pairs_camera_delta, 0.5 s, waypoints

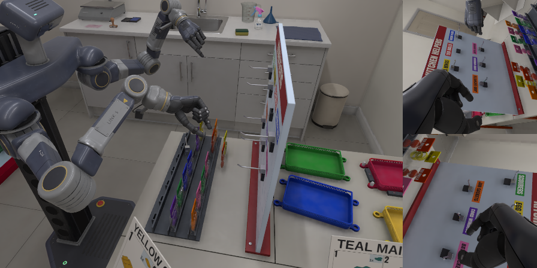R 8 -15 832, 66 75 -2, 58 -49 64, 16, tips 15 25 125, 15 69 126, 6 43 74, -10 40 66, -21 39 59. L -4 -329 1111, 59 71 39, -12 -40 91, 16, tips 15 -25 124, 15 -69 126, 6 -43 74, -10 -40 66, -21 -39 59. Base. Camera 788, 0 -80 -60

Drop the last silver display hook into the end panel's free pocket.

R: position x=-61 y=+10 z=+191 rotation rx=+0.7 ry=+21.1 rz=+16.4 grip=+1 thumb thumb_x=+0 thumb_y=+0 thumb_z=+0 index index_x=+0 index_y=-1 index_z=+0 middle middle_x=+0 middle_y=+0 middle_z=+0 ring ring_x=+0 ring_y=+0 ring_z=+0 little little_x=+0 little_y=+0 little_z=+0 | L: position x=+0 y=+0 z=+1 grip=-1 thumb thumb_x=+1 thumb_y=+0 thumb_z=-1 index index_x=+0 index_y=+0 index_z=-1 middle middle_x=+0 middle_y=+0 middle_z=+0 ring ring_x=+0 ring_y=+0 ring_z=+0 little little_x=+0 little_y=+0 little_z=-1 | base forward=+0 left=+0 turn_left=+0.0
